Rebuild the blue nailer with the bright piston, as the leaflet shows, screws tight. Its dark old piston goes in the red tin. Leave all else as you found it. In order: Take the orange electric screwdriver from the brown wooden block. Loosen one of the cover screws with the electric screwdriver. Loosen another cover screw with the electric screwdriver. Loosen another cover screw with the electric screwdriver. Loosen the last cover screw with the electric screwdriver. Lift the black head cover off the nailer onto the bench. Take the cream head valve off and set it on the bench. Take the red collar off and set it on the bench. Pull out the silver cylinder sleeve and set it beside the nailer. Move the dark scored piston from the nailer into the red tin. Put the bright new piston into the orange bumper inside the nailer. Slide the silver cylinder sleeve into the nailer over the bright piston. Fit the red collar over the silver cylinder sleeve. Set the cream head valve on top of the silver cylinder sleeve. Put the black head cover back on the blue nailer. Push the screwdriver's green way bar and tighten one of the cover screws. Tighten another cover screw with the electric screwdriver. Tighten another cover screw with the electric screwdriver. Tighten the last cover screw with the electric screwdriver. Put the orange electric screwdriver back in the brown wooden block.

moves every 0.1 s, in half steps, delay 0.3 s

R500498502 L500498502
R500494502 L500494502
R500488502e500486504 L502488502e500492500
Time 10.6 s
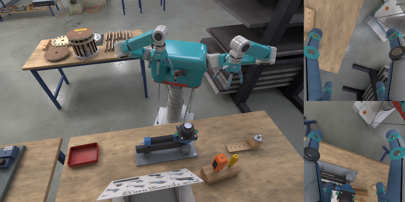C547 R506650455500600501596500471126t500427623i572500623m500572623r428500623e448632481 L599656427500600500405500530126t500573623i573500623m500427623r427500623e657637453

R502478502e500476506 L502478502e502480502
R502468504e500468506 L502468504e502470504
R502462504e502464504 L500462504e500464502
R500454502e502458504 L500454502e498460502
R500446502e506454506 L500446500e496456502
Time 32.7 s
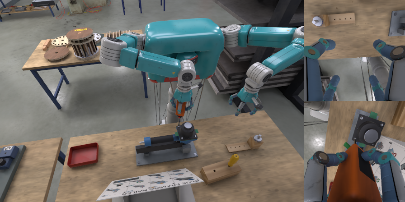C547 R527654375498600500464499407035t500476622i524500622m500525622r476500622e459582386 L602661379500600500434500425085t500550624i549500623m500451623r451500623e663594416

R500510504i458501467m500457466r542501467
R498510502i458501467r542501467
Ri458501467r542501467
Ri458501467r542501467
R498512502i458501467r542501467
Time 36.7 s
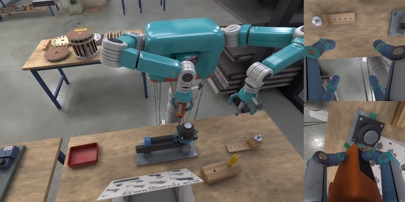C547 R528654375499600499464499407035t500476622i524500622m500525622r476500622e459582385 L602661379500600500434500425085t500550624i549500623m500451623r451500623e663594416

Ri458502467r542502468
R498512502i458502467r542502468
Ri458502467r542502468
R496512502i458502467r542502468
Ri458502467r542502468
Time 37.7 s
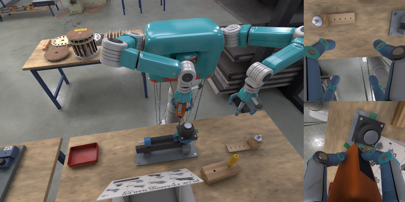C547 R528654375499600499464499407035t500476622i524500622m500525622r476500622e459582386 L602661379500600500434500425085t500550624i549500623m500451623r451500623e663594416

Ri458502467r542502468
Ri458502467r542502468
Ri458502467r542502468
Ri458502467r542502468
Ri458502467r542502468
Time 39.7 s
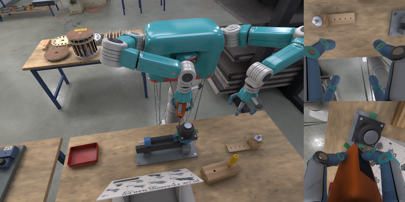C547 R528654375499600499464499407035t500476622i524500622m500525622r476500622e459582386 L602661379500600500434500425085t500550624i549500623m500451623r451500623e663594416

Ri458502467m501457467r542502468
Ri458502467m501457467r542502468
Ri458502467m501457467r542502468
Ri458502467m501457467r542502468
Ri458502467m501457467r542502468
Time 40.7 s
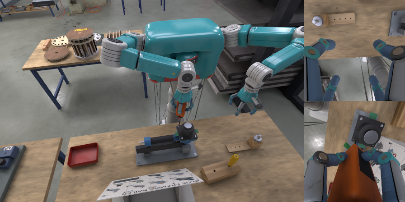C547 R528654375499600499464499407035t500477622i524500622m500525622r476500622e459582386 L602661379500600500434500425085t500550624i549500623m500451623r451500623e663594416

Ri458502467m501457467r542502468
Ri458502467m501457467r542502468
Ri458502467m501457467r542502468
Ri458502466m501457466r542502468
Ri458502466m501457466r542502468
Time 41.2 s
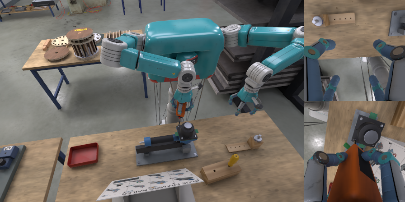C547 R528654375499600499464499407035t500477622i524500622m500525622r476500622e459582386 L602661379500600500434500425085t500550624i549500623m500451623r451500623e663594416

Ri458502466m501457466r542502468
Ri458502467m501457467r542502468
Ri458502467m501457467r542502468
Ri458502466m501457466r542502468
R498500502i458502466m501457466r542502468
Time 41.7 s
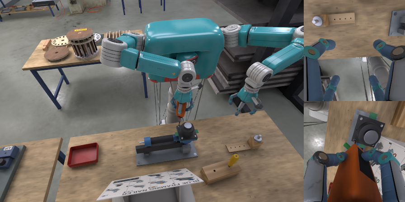C547 R528654375499600499464499407035t500477622i524500622m500525622r476500622e459582386 L602661379500600500434500425085t500550624i549500623m500451623r451500623e663594416

R498488502i458502466m501457466r542502468
R509474511i458502466m501457466r542502467
R523464522i458502466m501457466r542502467 L500496502
R544472525i458502467m501457466r542502468
R561486520i458502467m501457466r542502468
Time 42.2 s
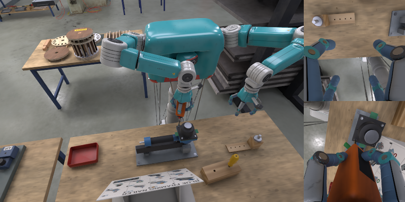C547 R528653375498600500464499407035t500477622i524500622m500525622r476500622e460581386 L602661378500600500434500425085t500550624i549500623m500451623r451500623e663594416

R564498506i458502467m501457466r542502468
R555502494i458502467m501457466r542502468
R535508492i458502467m501457466r542502468
R516514495i458502467m501457466r542502468
R506510498i458502467m501457466r542502468
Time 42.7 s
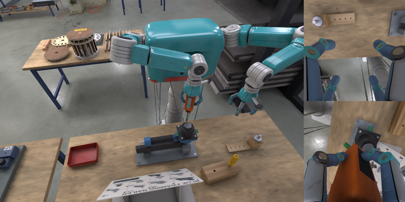C547 R542649378498600500464500407035t500476622i524500622m500525622r476500622e473581385 L602661379500600500434500425085t500550624i549500623m500451623r451500623e663593416

R502502502i458502467m501457466r542502468
Ri458502467m501457466r542502468
Ri458502467m501457466r542502468
Ri458502467m501457466r542502468
R500496502i458502467m501457466r542502468
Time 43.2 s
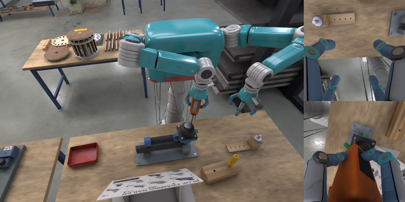C547 R545652377498600500464500407035t500477622i524500622m500525622r476500622e476583385 L602661379500600500434500425085t500550624i549500623m500451623r451500623e663593416

R502498502i458502467m501457466r542502468
Ri458502467m501457466r542502468
Ri458502467m501457466r542502468
R500496502i458502467m501457466r542502468
Ri458502467m501457466r542502468
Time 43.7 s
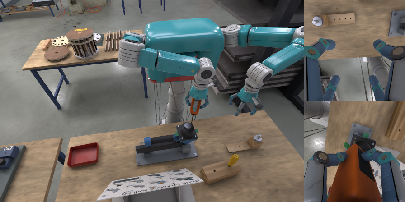C547 R545652377498600500464500407035t500477622i524500622m500525622r476500622e476583385 L602661379500600500434500425085t500550624i549500623m500451623r451500623e663594416

Ri458502467m501457466r542502468
Ri458502467m501457466r542502468
R500498502i458502467m501457466r542502468
R500502502i458502467m501457466r542502468
R502506502i458502467m501457466r542502468
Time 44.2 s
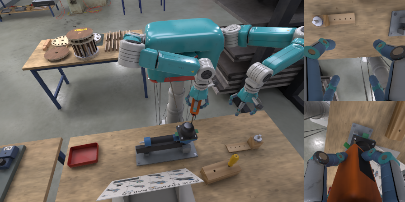C547 R545653377498600500464500407035t500477622i524500622m500525622r476500622e476583385 L602661379500600500434500425085t500550624i549500623m500451623r451500623e663594416

R502508502i458502467m501457466r542502468
R500508502i458502467m501457466r542502468
R498508502i458502467m501457466r542502468
R498510502i458502467m501457466r542502468
Ri458502467m501457466r542502468
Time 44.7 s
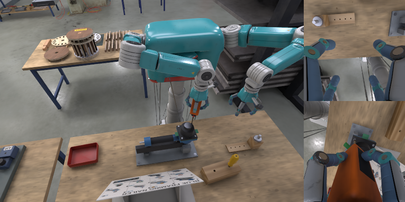C547 R546654377499600500464499407035t500477622i524500622m500525622r476500622e477584384 L602661379500600500434500425085t500550624i549500623m500451623r451500623e663593416

R498510502t500531480i458502467m501457466r542502468
Ri458502467m501457466r542502468
Ri458502467m501457466r542502468
Ri458502467m501457466r542502468
Ri458502467m501457466r542502468
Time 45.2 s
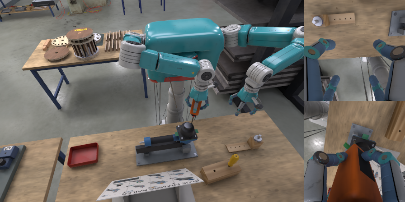C547 R546654377499600500464499407035t500477622i524500622m500525622r476500622e477584384 L602661379500600500434500425085t500550624i549500623m500451623r451500623e663594416

Ri458502466m501457466r542502468
Ri458502466m501457466r542502468
Ri458502467m501457466r542502468
Ri458502467m501457466r542502468
Ri458502466m501457466r542502468
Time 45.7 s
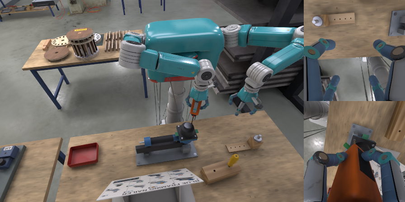C547 R546654377499600500464499407035t500477622i524500622m500525622r476500622e477584384 L602661379500600500434500425085t500550624i549500623m500451623r451500623e663594416

Ri458502466m501457466r542502468
Ri458502466m501457466r542502468
R498512500i458502466m501457466r542502468
Ri458502466m501457466r542502468
R498512502i458502466m501457466r542502468
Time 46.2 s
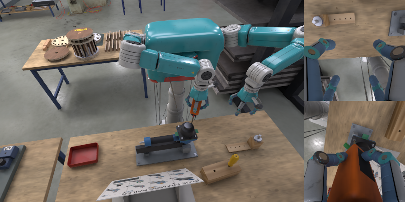C547 R546654377499600500464499407035t500477622i524500622m500525622r476500622e477584385 L602661379500600500434500425085t500550624i549500623m500451623r451500623e663594416

Ri458502466m501457466r542502468
Ri458502466m501457466r542502468
Ri458502466m501457466r542502468
R496512500i458502466m501457466r542503468
Ri458502466m501457466r542503468
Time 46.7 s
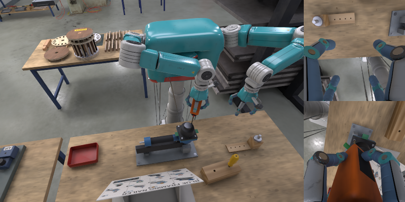C547 R546654377499600500464499407035t500477622i524500622m500525622r476500622e477584385 L602661379500600500434500425085t500550624i549500623m500451623r451500623e663594416

R498512502i458502466m501457466r542503468
R498512502i458502467m501457466r542503469
Ri458502467m501457466r542503469
Rt500531479m500457467r542500467
R498510502
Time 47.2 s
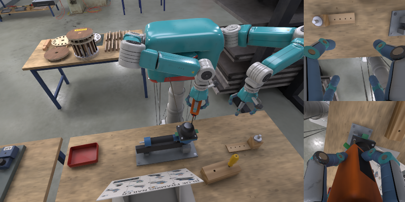C547 R546653377499600500464499407035t500477622i524500622m500525622r476500622e476584385 L602661379500600500434500425085t500550624i549500623m500451623r451500623e663594416

hold
R498512502
hold
hold
hold
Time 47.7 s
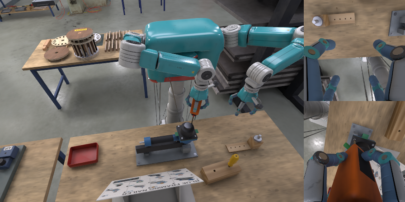C547 R546653377499600500464499407035t500477622i524500622m500525622r476500622e476584385 L602661379500600500434500425085t500550624i549500623m500451623r451500623e663594416

hold
hold
hold
hold
hold
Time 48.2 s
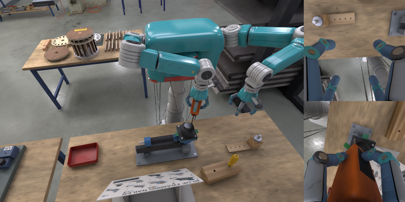C547 R546653377499600500464499407035t500477622i524500622m500525622r476500622e476584385 L602661379500600500434500425085t500550624i549500623m500451623r451500623e663594416

hold
hold
hold
hold
R498498500
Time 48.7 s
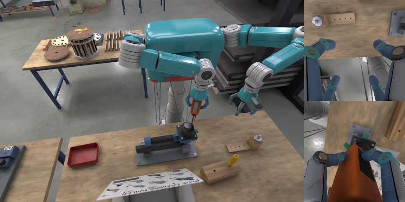C547 R546653377499600500464499407035t500477622i524500622m500525622r476500622e476584385 L602661379500600500434500425085t500550624i549500623m500451623r451500623e663594416

R500484498
R511472487
R520466473
R519478455
R516492441
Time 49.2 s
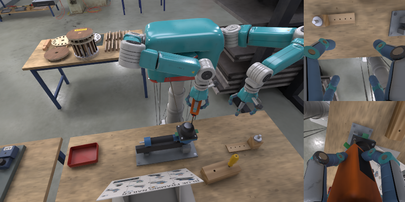C547 R546652376498600500464500407035t500477622i524500622m500525622r476500622e477583385 L602661378500600500434500425085t500550624i549500623m500451623r451500623e663594416

R502498440
R489502451
R488508471
R493514489
R498510498
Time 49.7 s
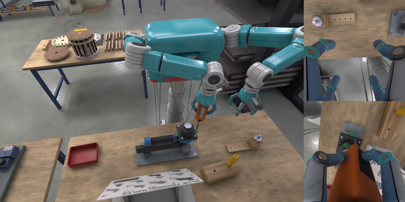C547 R549649362499600501464500407035t500477622i524500622m500525622r476500622e481587384 L602661378500600500434500425085t500550624i549500623m500451623r451500623e663593416

hold
hold
hold
hold
hold
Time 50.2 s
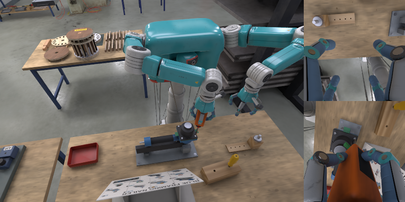C547 R548652359499600500464500407035t500477622i524500622m500525622r476500622e481589384 L602661379500600500434500425085t500550624i549500623m500451623r451500623e663593416

R500498504
R500504504
R498506504
R500506504
R500506502
R500508502
R500510504
R500512502500500500500
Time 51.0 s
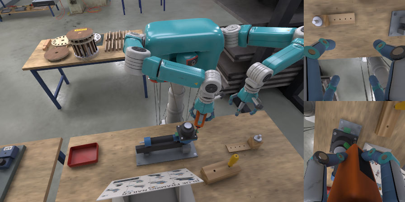C547 R548654359499600500464500407035t500477622i524500622m500525622r476500622e481590383 L602661379500600500434500425085t500550624i549500623m500451623r451500623e663593416

hold
R498510502
hold
hold
hold
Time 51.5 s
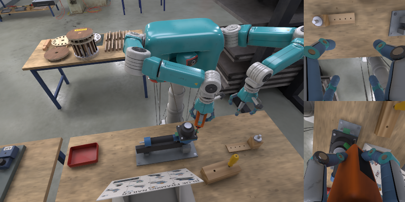C547 R548655359499600500464499407035t500477622i524500622m500525622r476500622e481591383 L602661379500600500434500425085t500550624i549500623m500451623r451500623e663594416

hold
hold
hold
hold
hold
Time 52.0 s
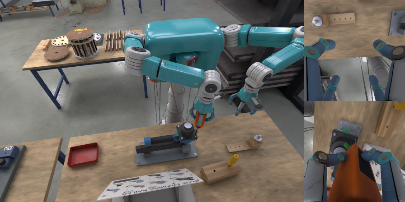C547 R548654360499600500464499407035t500477622i524500622m500525622r476500622e481591383 L602661379500600500434500425085t500550624i549500623m500451623r451500623e663594416

hold
hold
hold
hold
hold
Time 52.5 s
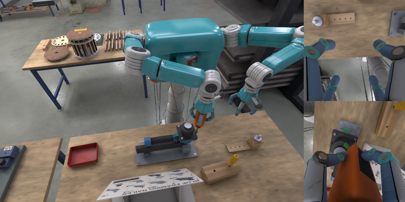C547 R548654360499600500464499407035t500477622i524500622m500525622r476500622e481590383 L602661379500600500434500425085t500550624i549500623m500451623r451500623e663594416

hold
hold
hold
R498512500
hold
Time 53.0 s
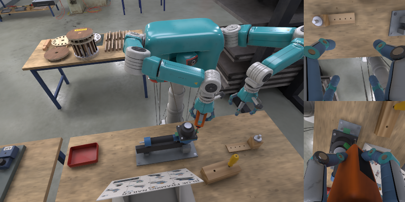C547 R548654360499600500464499407035t500477622i524500622m500525622r476500622e481590383 L602661379500600500434500425085t500550624i549500623m500451623r451500623e663594416

hold
hold
hold
hold
R498514502
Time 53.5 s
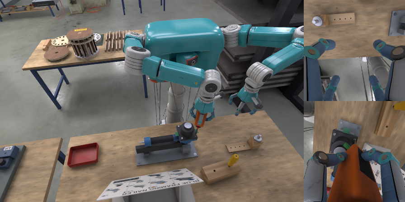C547 R548654359499600500464499407035t500477622i524500622m500525622r476500622e481590383 L602661379500600500434500425085t500550624i549500623m500451623r451500623e663594416

R498512502
hold
hold
hold
hold
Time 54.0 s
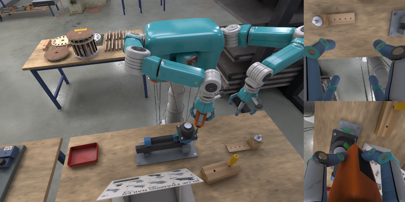C547 R548654359499600500464499407035t500477622i524500622m500525622r476500622e481590383 L602661379500600500434500425085t500550624i549500623m500451623r451500623e663594416

hold
hold
hold
R498500502
R496486500
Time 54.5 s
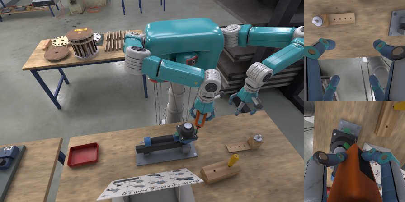C547 R548654359499600500464499407035t500477622i524500622m500525622r476500622e481590383 L602661379500600500434500425085t500550624i549500623m500451623r451500623e663594416

R487474489
R471466482
R451476483
R437488488
R438498500
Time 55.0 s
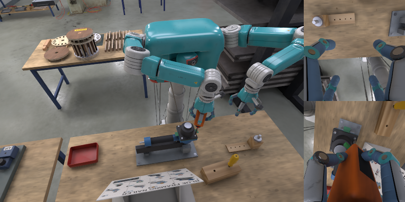C547 R546651358499600500464500407035t500477622i524500622m500525622r476500622e478589383 L602661378500600500434500425085t500550624i549500623m500451623r451500623e663594416

R449500513
R469508516e466496502
R485514511e484500501
R496510506e494504500
Re498502500
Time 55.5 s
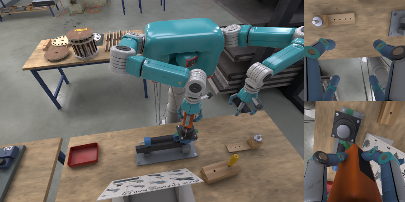C547 R531650357499600500464500407035t500477622i524500622m500525622r476500622e464588383 L602661378500600500434500425085t500550624i549500623m500451623r451500623e663593416

hold
hold
R500496500
hold
R500496500
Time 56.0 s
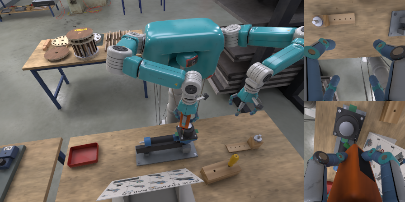C547 R530652357499600500464500407035t500477622i524500622m500525622r476500622e464588383 L602661379500600500434500425085t500550624i549500623m500451623r451500623e663593416

hold
hold
hold
R500500502
R500506502
R500510502
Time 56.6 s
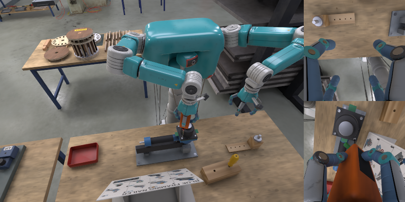C547 R530652357499600500464500407035t500477622i524500622m500525622r476500622e464588383 L602661379500600500434500425085t500550624i549500623m500451623r451500623e663593416

R500510504
R500508504
R498510502
R498512502
hold
